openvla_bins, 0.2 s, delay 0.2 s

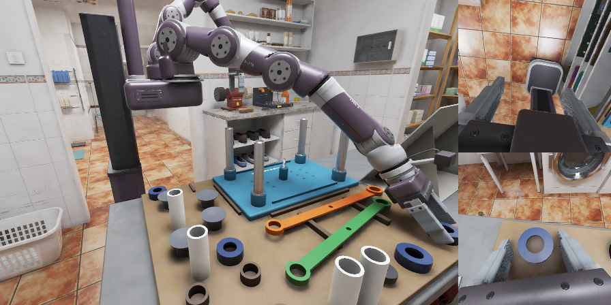R 452 159 451, 49 84 -25, -73 24 -63, 72. L 39 -335 1148, 2 95 32, 43 28 -86, 94. Base. Camera 1192, -2 -95 -32

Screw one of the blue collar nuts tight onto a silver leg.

128 128 128 126 128 129 88 128 128 128 128 128 128 255 128 128 128
